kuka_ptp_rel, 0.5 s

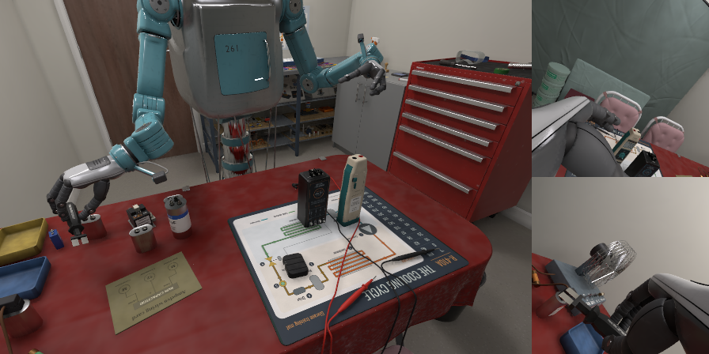R joints 15 20 6 84 -50 -82 70, 424 -582 156, -5 -54 -84, 17 -83 53, 15, tips 15 30 124, 21 60 125, 4 61 125. L joints 6 22 15 113 80 -69 32, 447 211 312, 3 -95 -31, -100 -5 7, 96, tips 15 12 123, 21 -106 124, 4 -106 125. Torso joints 382. Base. Camera 1019 -480 494, -73 45 -51, 54 84 -3

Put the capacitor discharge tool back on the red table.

R: PTP_REL {A1 4.33, A2 -3.03, A3 8.25, A4 -11.03, A5 2.07, A6 -0.96, A7 13.06}
R: GRIP(0.4)
